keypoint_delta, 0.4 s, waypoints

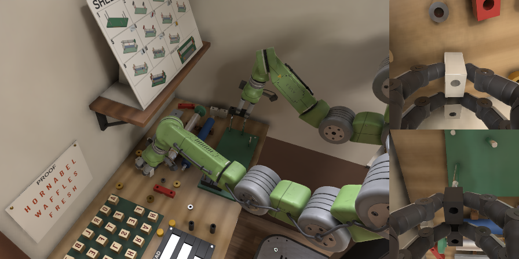R 210 709 819, -14 98 14, -41 7 -91, 14, tips 18 -15 146, 18 15 146, -18 12 145, -18 -12 145. L -158 814 611, -38 91 14, -60 -13 -79, 14, tips 18 15 145, 18 -15 145, -18 -15 146, -18 14 145. Base. Camera 1678, 1 71 71, 100 -2 0

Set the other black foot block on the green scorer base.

R513501499473497490485494514t500522489i500469483m500474486r500525487 L501499500508502511491498489t500481490i500529485m500529485r500472485 B500500500
